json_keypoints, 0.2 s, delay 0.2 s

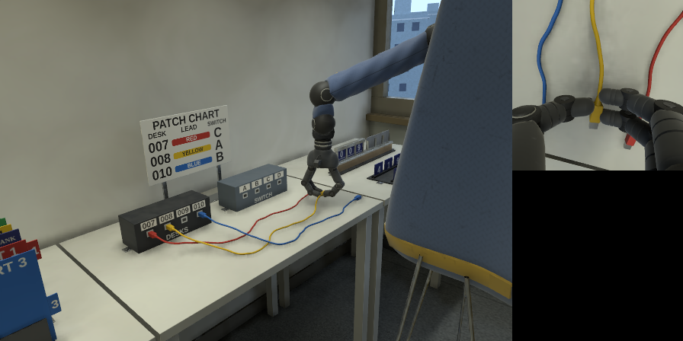R 672 -356 32, 1 1 -100, 95 31 2, 5, tips 0 -16 158, 15 11 160, -15 13 160. Base. Camera -127 712 565, 69 -65 -31, -70 -72 -5
{"arm": {"points": [670.9, -357.2, 151.7, 660.3, -359.4, 31.5, 684.2, -351.7, 31.9], "thumb": [0.0, -15.7, 157.7], "index": [15.2, 10.7, 159.7], "middle": [-15.2, 13.3, 160.2]}, "base": [0.0, 0.0, 0.000]}

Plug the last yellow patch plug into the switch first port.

{"arm": {"points": [705.6, -279.4, 172.2, 701.5, -280.0, 51.8, 714.0, -264.5, 53.0], "thumb": [0.0, 5.3, 143.5], "index": [15.2, -6.0, 149.3], "middle": [-15.2, -6.5, 149.2]}, "base": [0.0, 0.0, -0.001]}
